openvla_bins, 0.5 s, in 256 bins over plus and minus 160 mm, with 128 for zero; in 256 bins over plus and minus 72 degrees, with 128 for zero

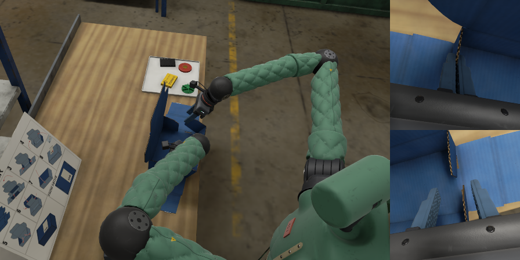R -26 -58 1421, -61 48 63, 17 -70 70, 46. L -134 132 1311, -69 37 62, 18 -75 64, 2. Base. Camera 2019, 10 -64 -76

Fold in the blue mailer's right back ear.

141 121 129 134 125 131 117 128 128 128 128 128 128 0 128 128 128
